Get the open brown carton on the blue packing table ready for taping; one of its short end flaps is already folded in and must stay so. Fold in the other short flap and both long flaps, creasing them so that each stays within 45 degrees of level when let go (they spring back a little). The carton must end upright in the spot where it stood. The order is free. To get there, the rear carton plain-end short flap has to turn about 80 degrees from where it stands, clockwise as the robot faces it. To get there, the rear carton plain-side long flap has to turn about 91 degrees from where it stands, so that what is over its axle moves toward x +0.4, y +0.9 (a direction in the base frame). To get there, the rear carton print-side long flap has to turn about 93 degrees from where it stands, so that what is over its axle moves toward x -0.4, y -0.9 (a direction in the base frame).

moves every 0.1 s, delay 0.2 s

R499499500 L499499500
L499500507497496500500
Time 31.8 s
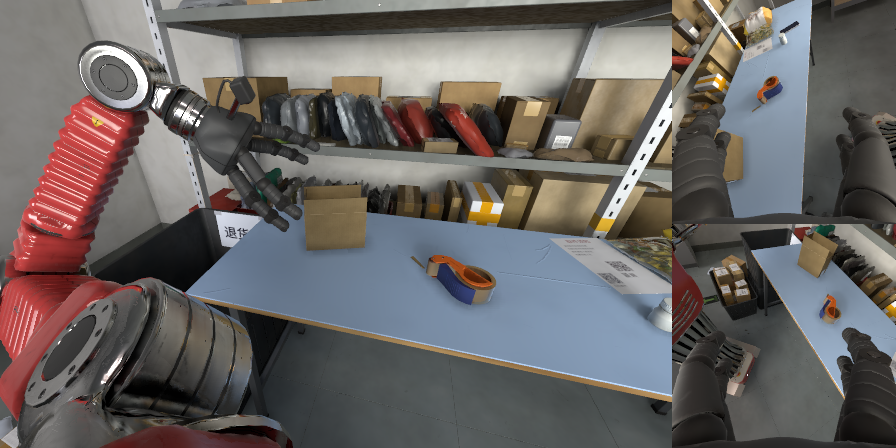C529 R599530265451565558567485573126t518426647i518574647m482574647r482426647e615543168 L485538350580559512486537408126t518574647i518426647m482426647r482574647e393568323

L499502517492490499500
L499504527488486499500
L499506535487484499500
L499507538487484499500
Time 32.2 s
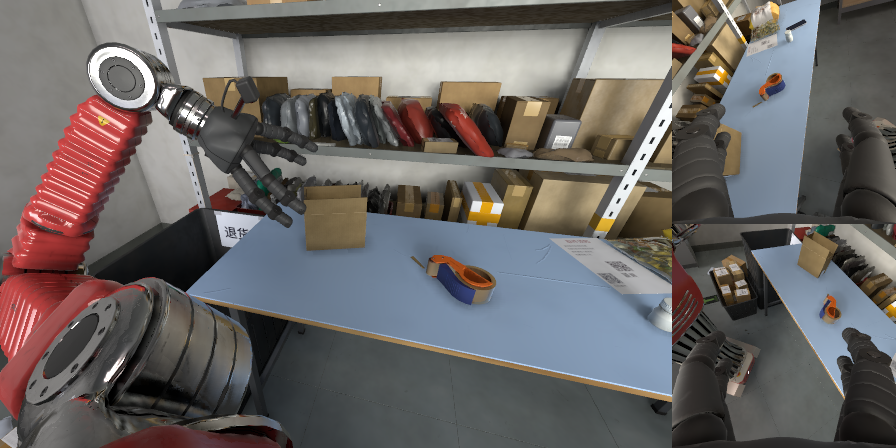C529 R599531265451565558567485573126t518426647i518574647m482574647r482426647e615543168 L485539356579560515498527404126t518574647i518426647m482426647r482574647e392566323

L499508539487483499500e501492506
L499508539487483499500e503491508
L499509540488484499500
R500498499 L499509539488484499500
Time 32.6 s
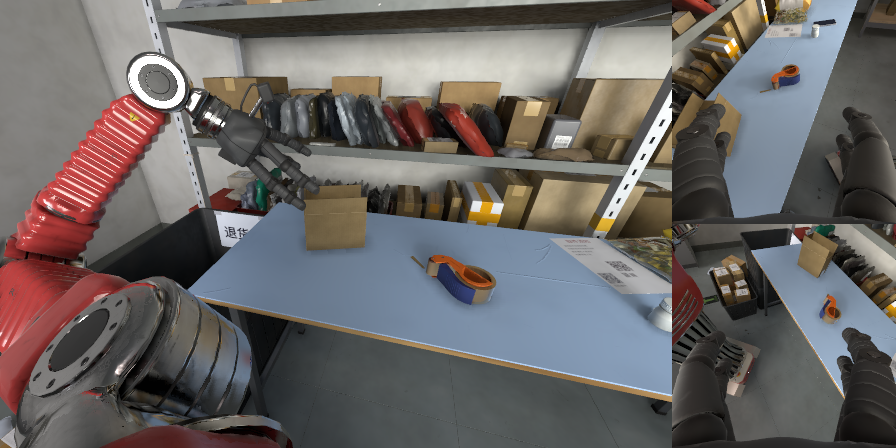C529 R599530265451565558567485573126t518426647i518574647m482574647r482426647e615543168 L485542370575562520518510402126t518574647i518426647m482426647r482574647e392563324

L499510539488484499500
L500510539488484499500
L499511539488484499500
L498511538487484499500e509491515
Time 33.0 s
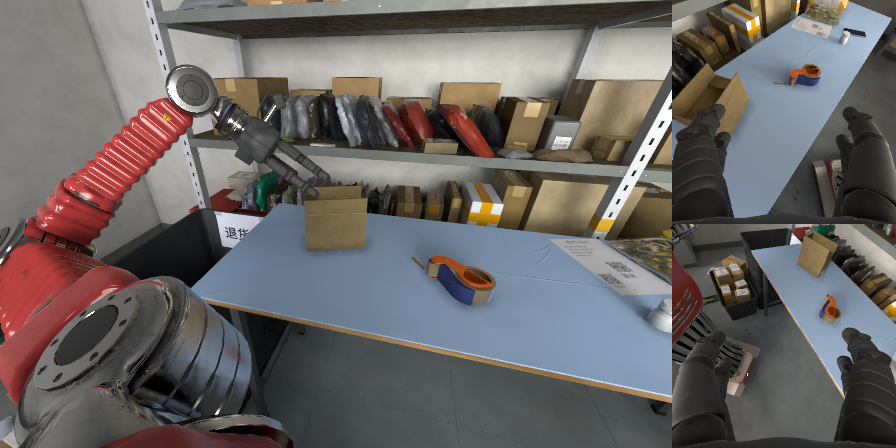C529 R600531265451565558567485573126t518426647i518574647m482574647r482426647e615543168 L485548387571566525539493408126t518574647i518426647m482426647r482574647e394559328

L499511539487483499500e512492517
L500512540488483499500
L500512540488484499500
L498513538488484499500
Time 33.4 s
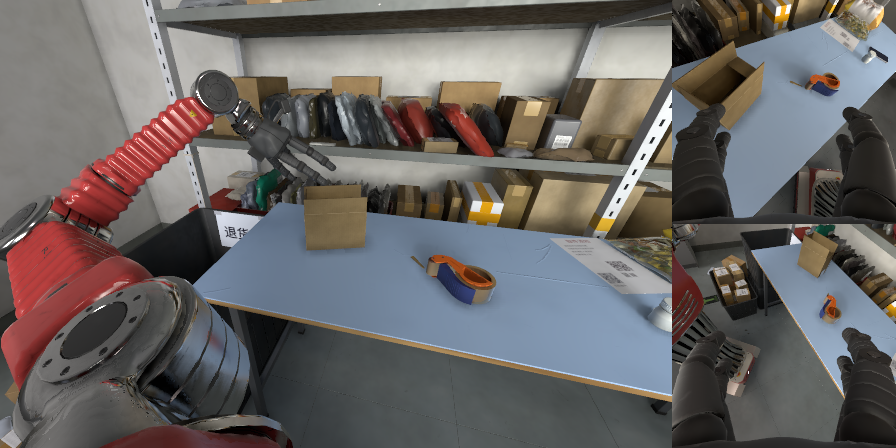C529 R599530265451565558567485573126t518426647i518574647m482574647r482426647e615543168 L484553406565571528561474425126t518574647i518426647m482426647r482574647e399552336

L498514539488484499500
L499514540488484499500
L500514539488484499500
L499515540487483499500
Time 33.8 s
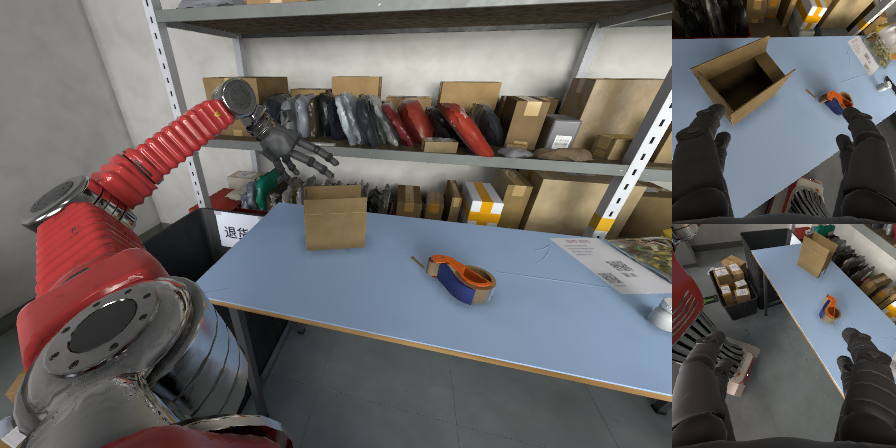C529 R599530265451565558567485573126t518426647i518574647m482574647r482426647e615543168 L484558420560575529573463443126t518574647i518426647m482426647r482574647e404549342

L499516539488484499500
L499516538488484499500
L499514535488484500500
L499511529489485500500
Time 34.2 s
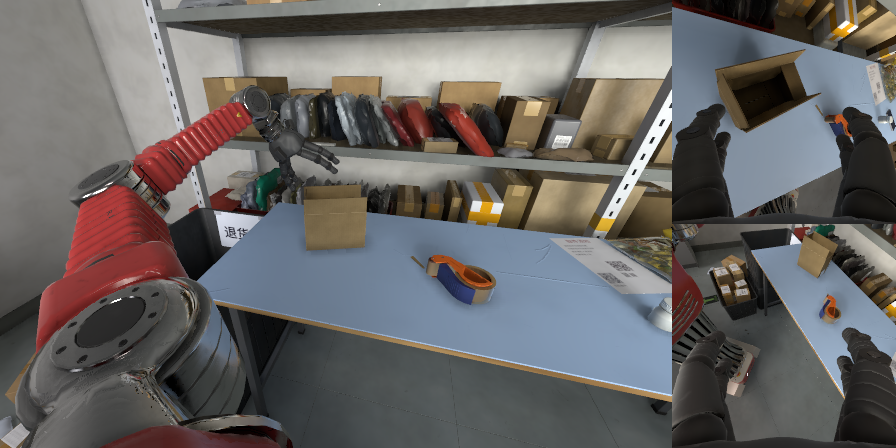C529 R599530265451565558567485573126t518426647i518574647m482574647r482426647e615543168 L484565436555579527583453469126t518574647i518426647m482426647r482574647e414545351

L500508521491488500500
L499504512495492500500
L499501505
hold
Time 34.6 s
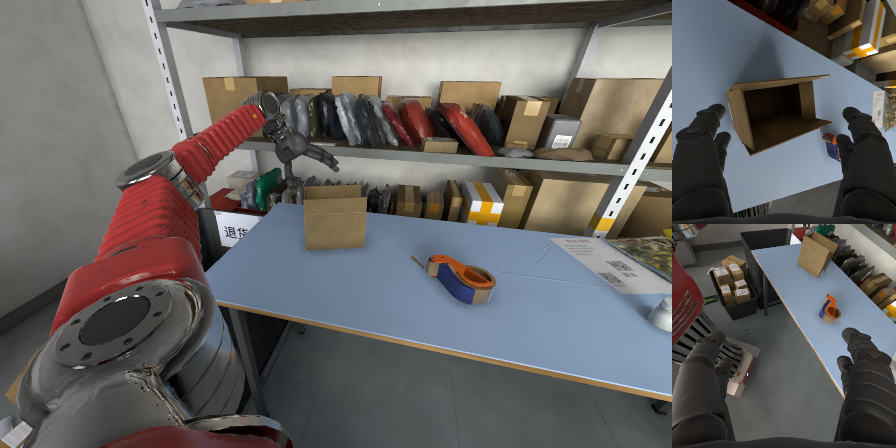C529 R599530265451565558567485573126t518426647i518574647m482574647r482426647e615543168 L484570447550583524586450493126t518574647i518426647m482426647r482574647e427543358

hold
hold
hold
hold
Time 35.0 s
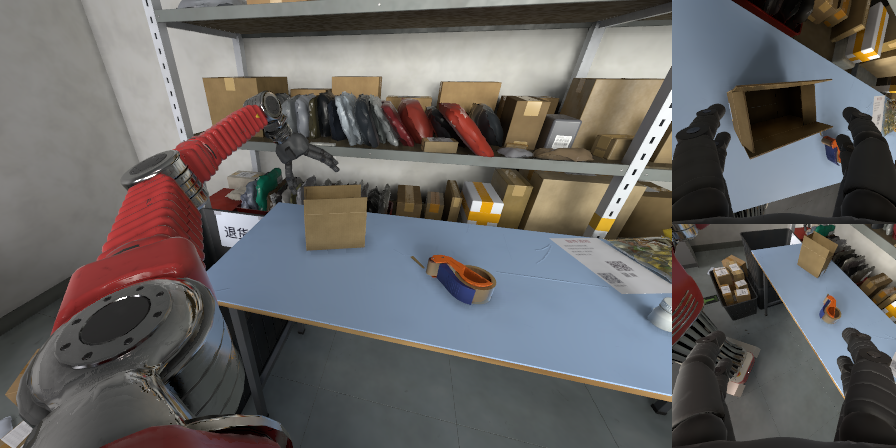C529 R599530265451565558567485573126t518426647i518574647m482574647r482426647e615543168 L484571448549583525587450494126t518574647i518426647m482426647r482574647e428543359

L499497499
hold
L499497500
hold
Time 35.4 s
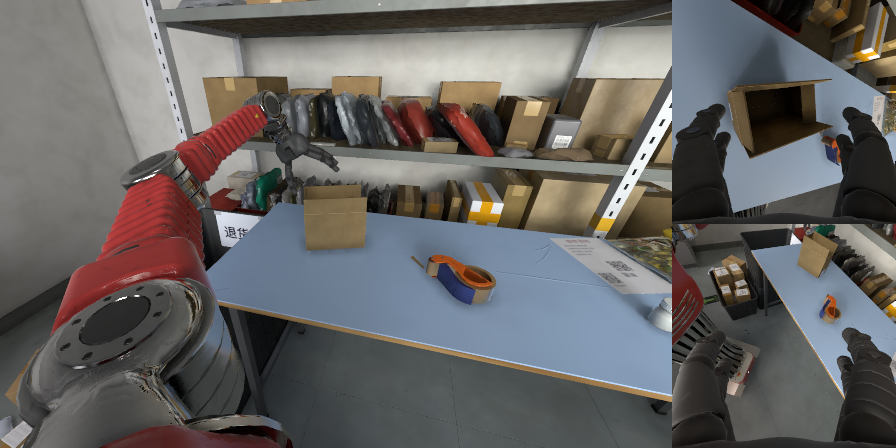C529 R599530265451565558567485573126t518426647i518574647m482574647r482426647e615543168 L484570448549583525587450494126t518574647i518426647m482426647r482574647e428543359

hold
L506509497
L514517495
L518516496
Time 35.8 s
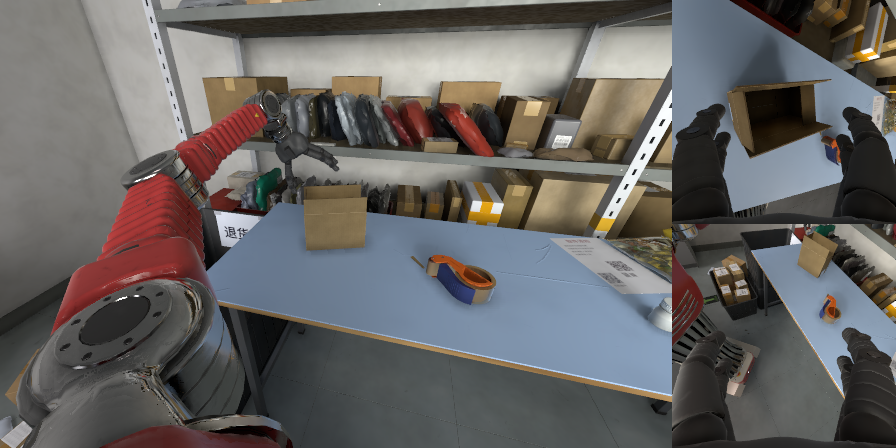C529 R599530265451565558567485573126t518426647i518574647m482574647r482426647e615543168 L484570448549583525587450494126t518574647i518426647m482426647r482574647e428543359

L520509499
L519505501
L518505501
L515507501
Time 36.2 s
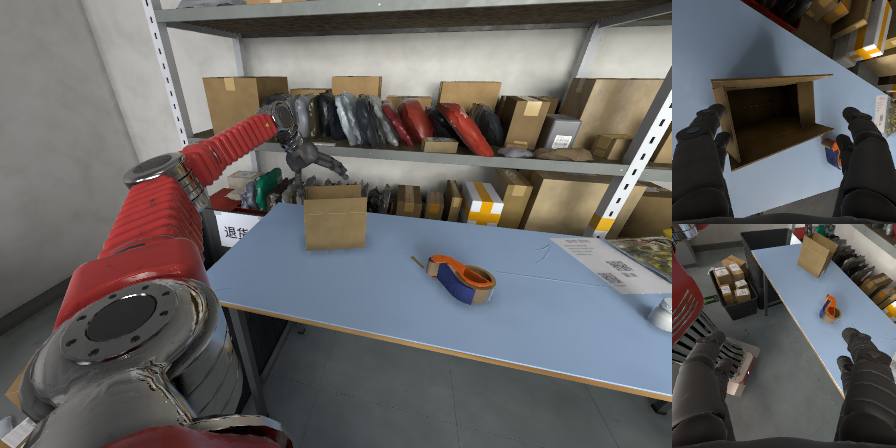C529 R599530265451565558567485573126t518426647i518574647m482574647r482426647e615543168 L493577447549583525587450494126t518574647i518426647m482426647r482574647e429544360

L513509501
L510513501
L508515500
L504516500
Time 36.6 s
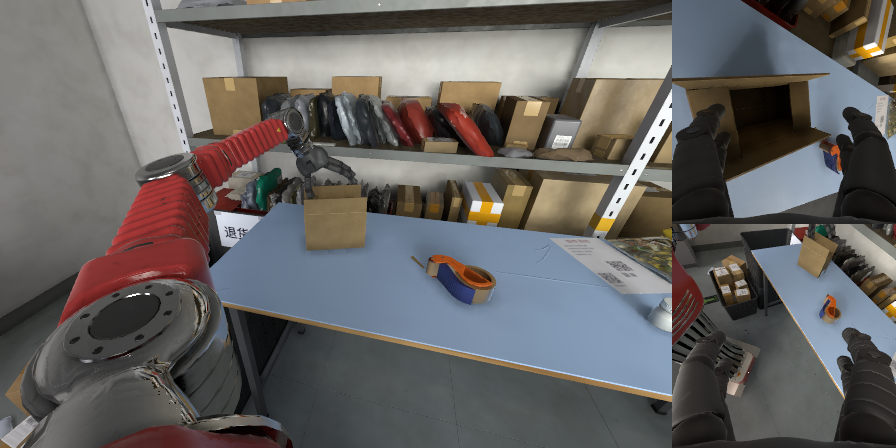C529 R599530265451565558567485573126t518426647i518574647m482574647r482426647e615543168 L498580448549583525587450494126t518574647i518426647m482426646r482574647e432544361

L501512500499500499500
L499493501493500497500
L498471502489502495500
L498458503495508497500e527488510
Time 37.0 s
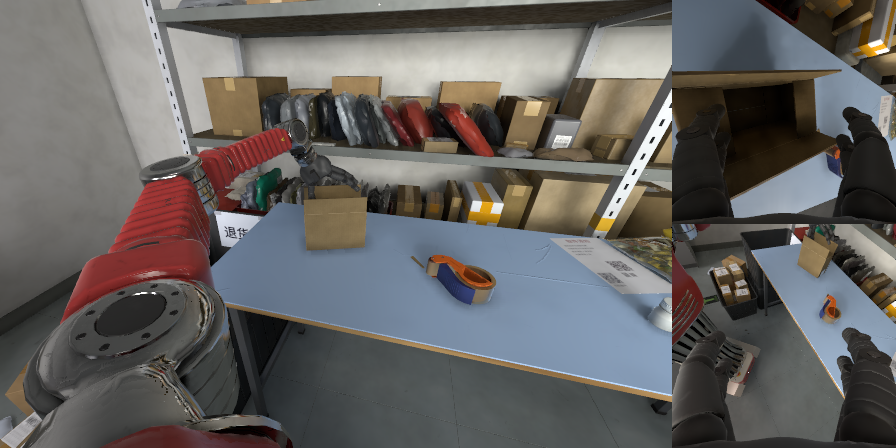C529 R599530265451565558567485573126t518426647i518574647m482574647r482426647e615543168 L500586448550583524586450495126t518574647i518426647m482426646r482574647e433545361

L497460503505515502500e521486506
L497474502516526505500
L498491501523536507500t500498500i500502500m500502500r500498500
L500498501527541508500t500497501i500504502m500504502r500496502
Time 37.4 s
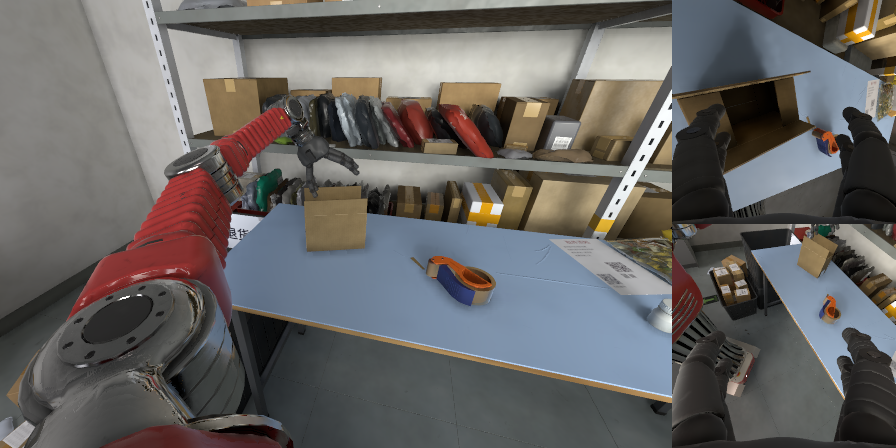C529 R600532265451565558567485573126t518426647i518574647m482574647r482426647e615544168 L500572449554583514583450476126t518574647i518426647m482426647r482574647e444542365

L500499500528542508500t500490503i500516504m500516504r500484504
L499498499528543508500t500499500i500501500m500501500r500499500
L499500499526540507500t500494501i500510502m500510502r500490502
L499508500518529505500t500504498i500493497m500493497r500507497
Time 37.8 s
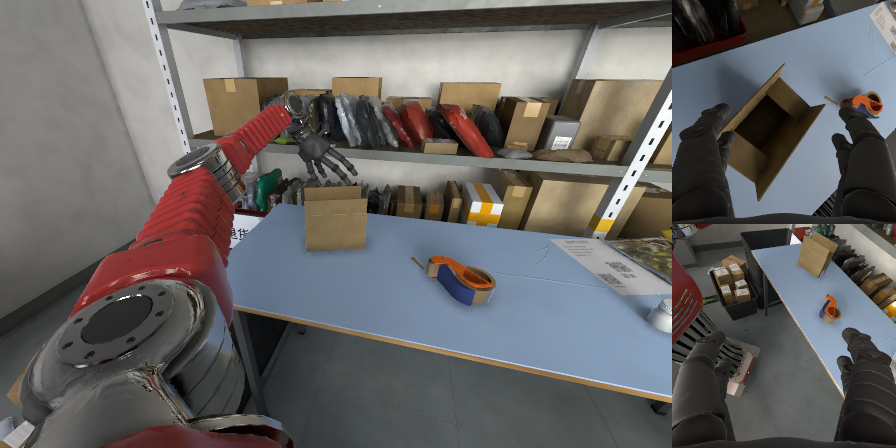C529 R600532265451565558567485573126t518426647i518574647m482574647r482426647e615543168 L500572449554583515554480418116t518567649i518436649m482436649r482564649e444542365

L499515501511518503500m500495498
L499515501505509502500
L499510501503505501500
L499504500
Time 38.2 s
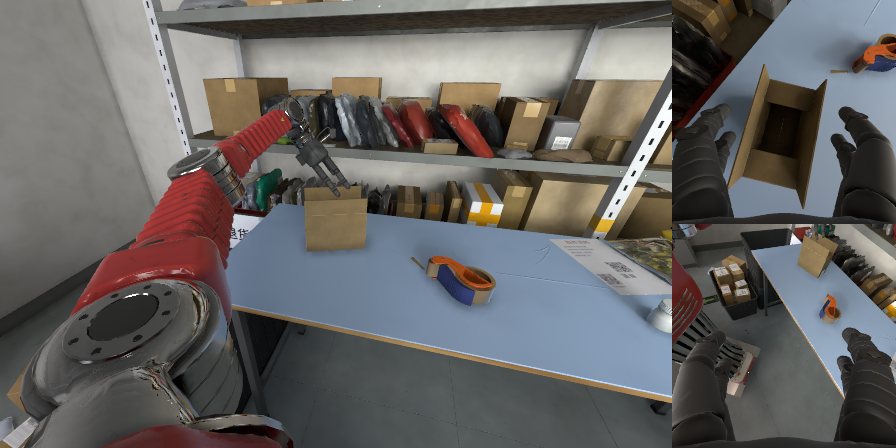C529 R600531265451565558567485573126t518426647i518574647m482574647r482426647e615543168 L500576449554583514528498404124t518570647i518431647m482431647r482569647e443543365

hold
hold
hold
L499506500t500496500i500504500m500503500r500496500
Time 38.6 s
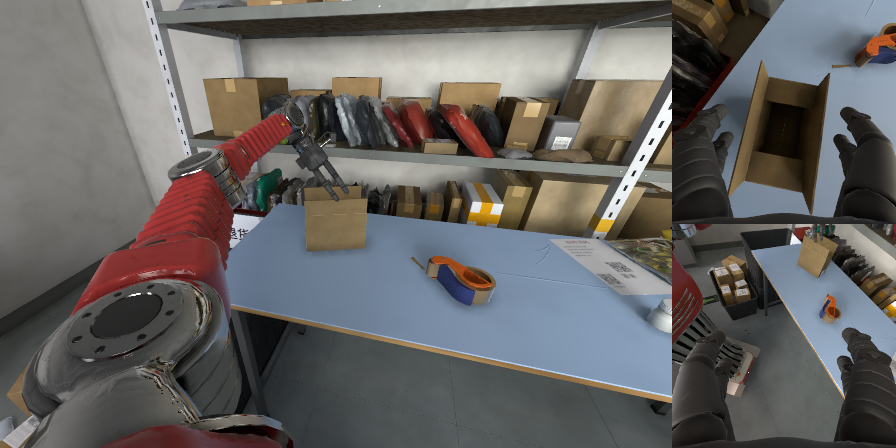C529 R600531265451565558567485573126t518426647i518574647m482574647r482426647e615543168 L500578450554583514525500403126t518571647i518429647m482429647r482571647e443544365

L498512500t500492500i500507500m500506500r500493500
L498512500t500489500i500510500m500509500r500490500
L499506499t500490500i500510500m500510500r500490500
L500502499t500492500i500511500m500511500r500489500
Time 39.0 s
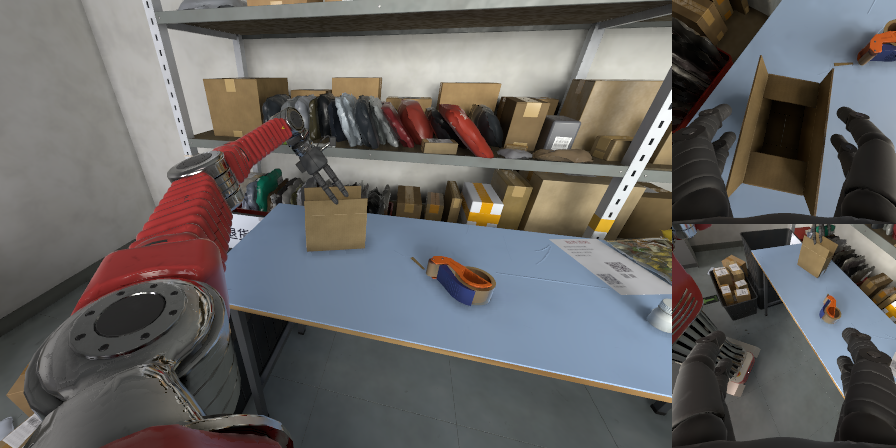C529 R600532265451565558567485573126t518426647i518574647m482574647r482426647e615543168 L499582450554583514525500403115t518565647i518435647m482434647r482565647e443545364

L500501500t500495500i500511500m500511500r500489500
L500501500t500495500i500512500m500511500r500488500
L500502499t500495500i500512500m500511500r500488500
L499501499t500493500i500512500m500511500r500488500
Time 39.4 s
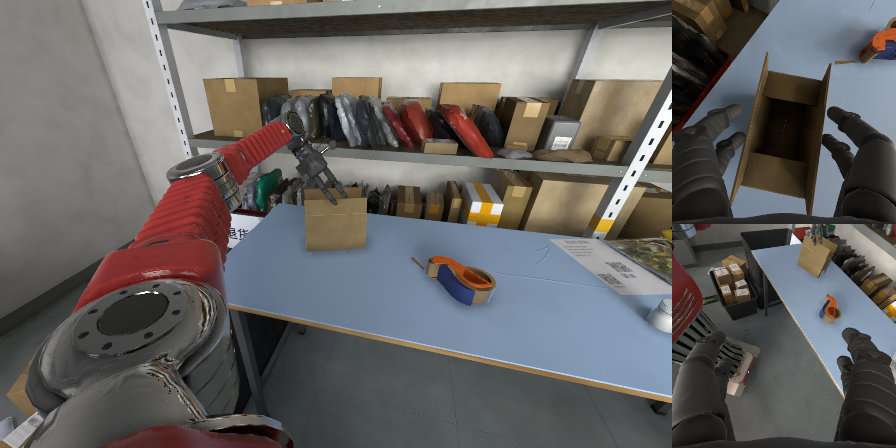C529 R600532265451565558567485573126t518426647i518574647m482574647r482426647e615543168 L499583450554583514525500403092t518555647i518448647m482447647r482553647e442545364

L499501500t500492500i500511500m500511500r500488500
L499501500t500492500i500511500m500498500r500488500
L500502499t500492500i500512500r500502500
L499502499t500492500i500512500
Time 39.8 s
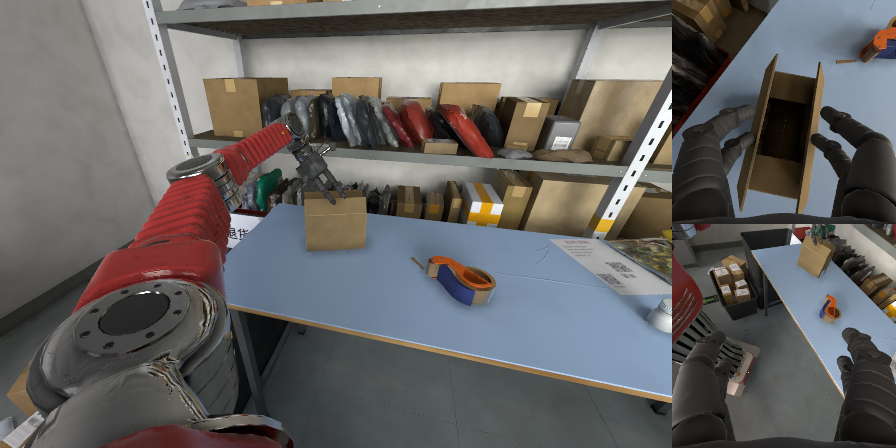C529 R600531265451565558567485573126t518426647i518574647m482574647r482426647e615543168 L499585450554583514525500403070t518547647i518461647m482457647r482541647e442545364

L499502500t500491500i500512500
L499501500t500490500i500512500
L500501500t500489500i500505500
L499501499t500489500i500505500
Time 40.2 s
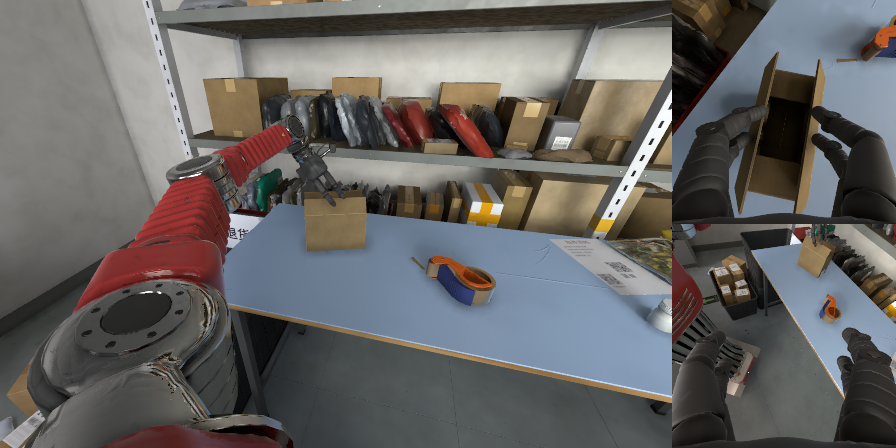C529 R600532265451565558567485573126t518426647i518574647m482574647r482426647e615543168 L499586450554583514525500403046t518537647i518475647m482452647r482543647e442546364

L499501499t500489500
L499503500t500496499i500507498m500506500r500493500
L499504500t500490496i500518493m500520498r500479497
L499506500t500495498i500510497m500513499r500487499
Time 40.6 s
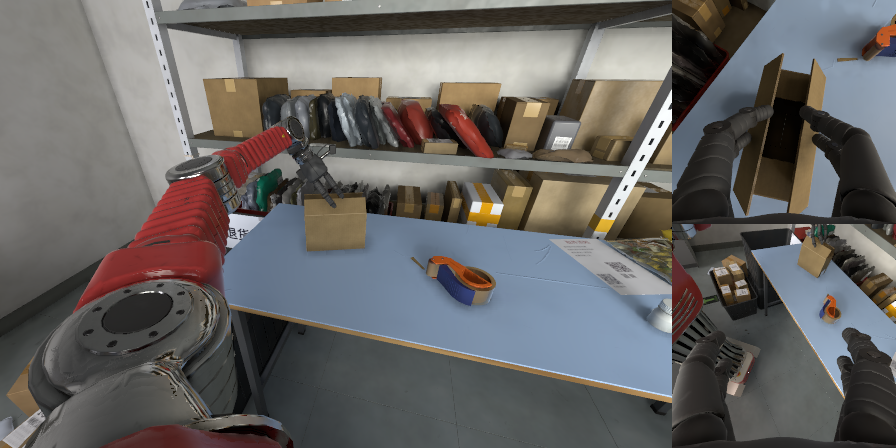C529 R600531265451565558567485573126t518426647i518574647m482574647r482426647e615543168 L499587450554583514525500403027t518523647i518480647m482452647r482543647e441546364

L499507499i500508498m500508499r500492499
L499507499t500497501i500498502m500504500r500496500
L499505500t500495500i500500501m500505500r500495500
L499503500t500494499i500501499m500507499r500493499
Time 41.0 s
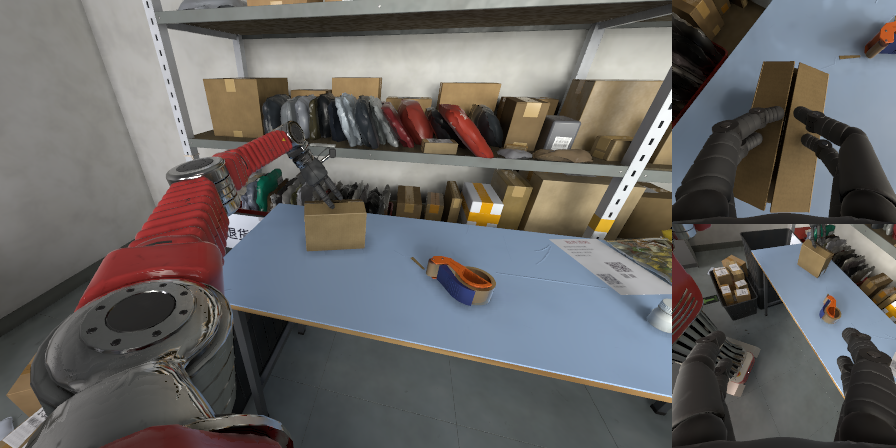C529 R600532265451565558567485573126t518426647i518574647m482574647r482426647e615543168 L499590450554583514525500403009t518518645i518492643m482466646r482529645e441547364

Lt500494498i500503498m500509498r500492498
Lt500495499i500504498m500509498r500491498
Lt500496498i500504498m500509498r500492498
Lt500497499i500504498m500508499r500492498
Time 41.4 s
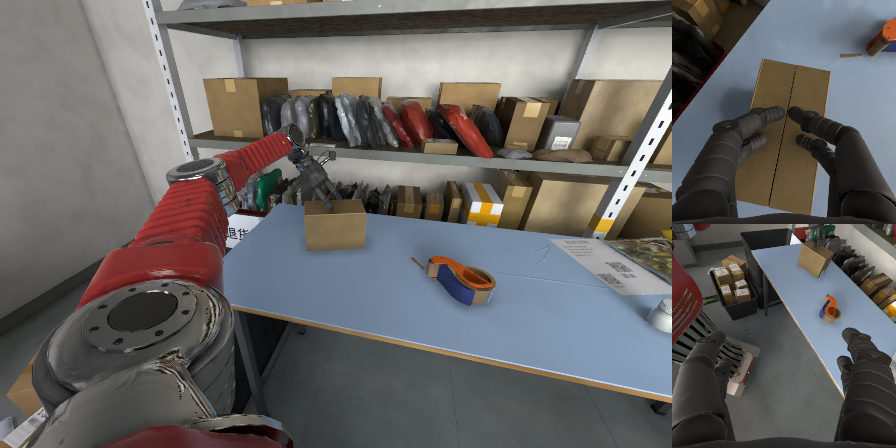C529 R600532265451565558567485573126t518426647i518574647m482574647r482426647e615543168 L499591450554583514525500403002t518511644i518493643m482474645r482522644e441547364

L499495500t500499499i500502499r500495499
L499486500t500514506i500485507m500489505r500512506
L499474500t500544509i500454510m500467507r500542508
L498460499t500560503i500440505m500451503r500557503
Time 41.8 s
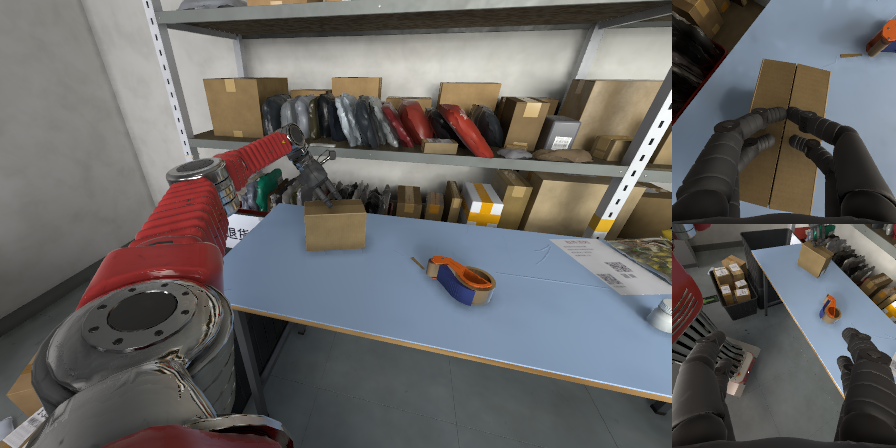C529 R600532265451565558567485573126t518426647i518574647m482574647r482426647e615543168 L499590450554583514525500403000t518509643i518495642m482482643r482514643e441547364

L495450498t500549497i500446498m500461499
L490445496m500473496r500526495
L486447495t500509497i500485496m500487497
L483456495t500503499
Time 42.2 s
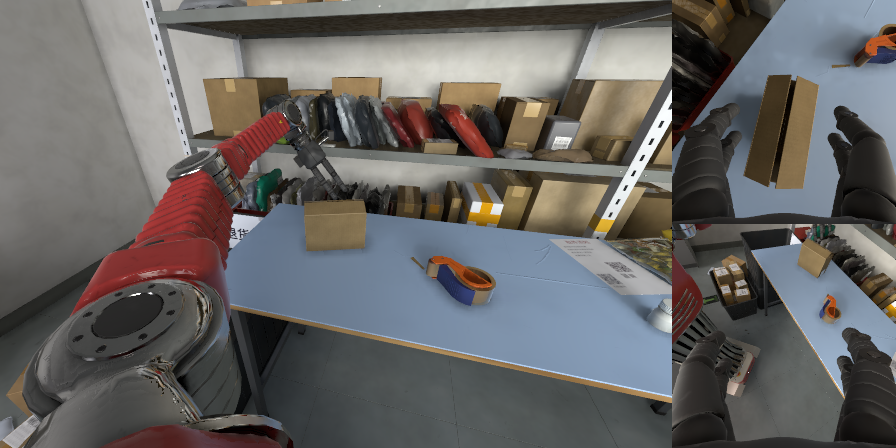C529 R600532265451565558567485573126t518426647i518574647m482574647r482426647e615543168 L498574449554583514525500403118t518569648i518435649m482435649r482568648e443544364

L485467496r500501500
L491482497
L497493499
hold
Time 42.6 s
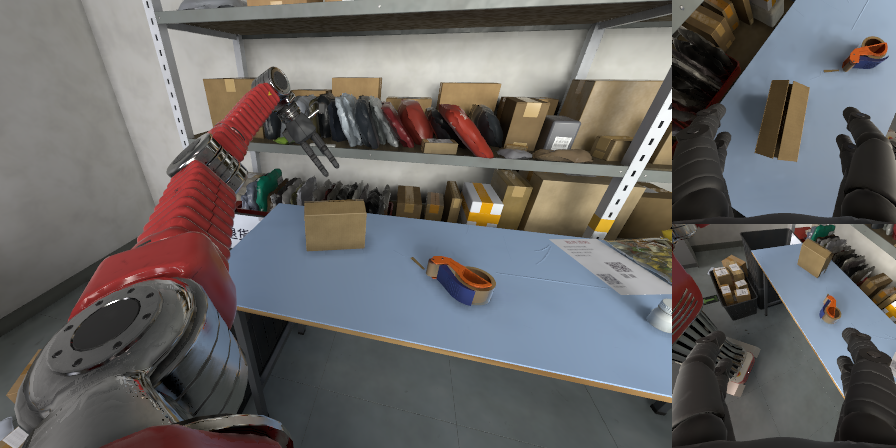C529 R600532265451565558567485573126t518426647i518574647m482574647r482426647e615543168 L492558448554583514525500403126t518574646i518426647m482426647r482574647e445538365

hold
hold
hold
hold
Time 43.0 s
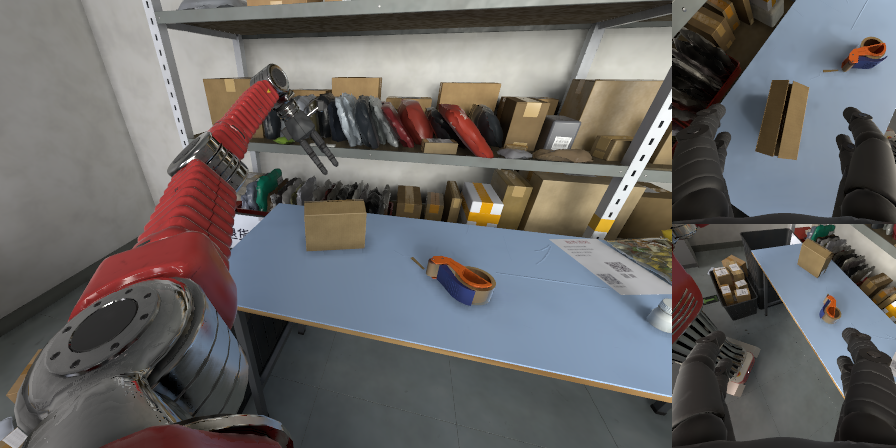C529 R600532265451565558567485573126t518426647i518574647m482574647r482426647e615543168 L491557448554583514525500403126t518574646i518426647m482426647r482574647e445538365

hold
hold
hold
hold
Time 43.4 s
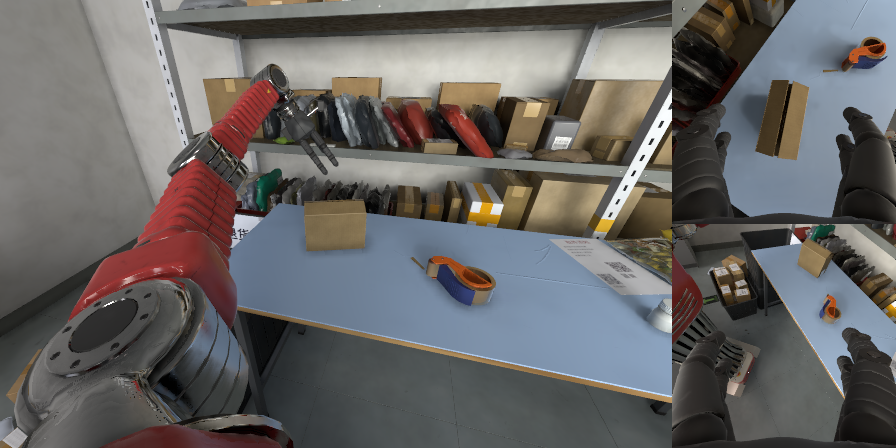C529 R600532265451565558567485573126t518426647i518574647m482574647r482426647e615543168 L492557448554583514525500403126t518574646i518426647m482426647r482574647e445538365

hold
hold
hold
hold
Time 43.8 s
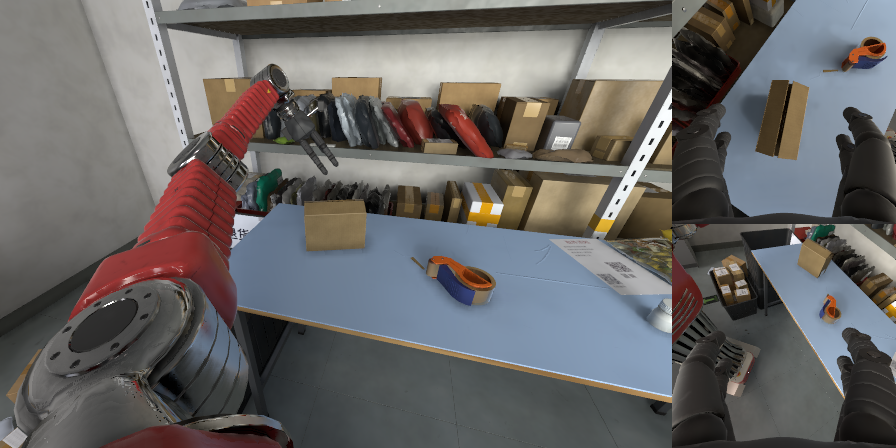C529 R600532265451565558567485573126t518426647i518574647m482574647r482426647e615543168 L492557448554583514525500403126t518574646i518426647m482426647r482574647e445538365

hold
hold
hold
hold
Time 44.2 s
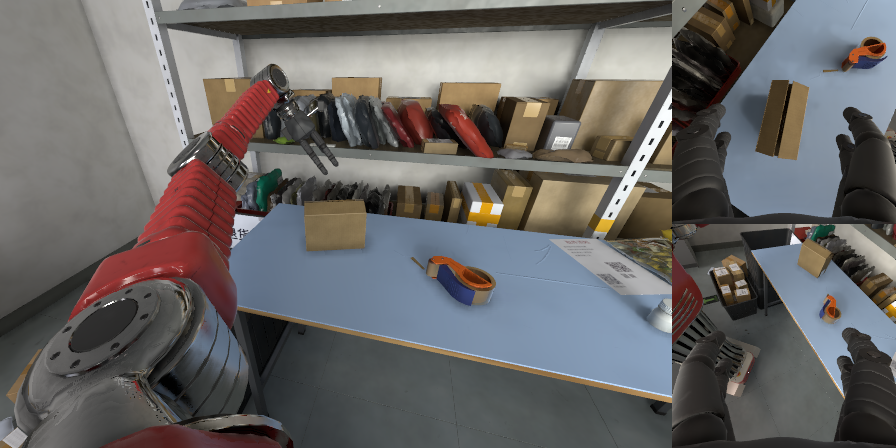C529 R600532265451565558567485573126t518426647i518574647m482574647r482426647e615543168 L491557448554583514525500403126t518574646i518426647m482426647r482574647e445538365

done
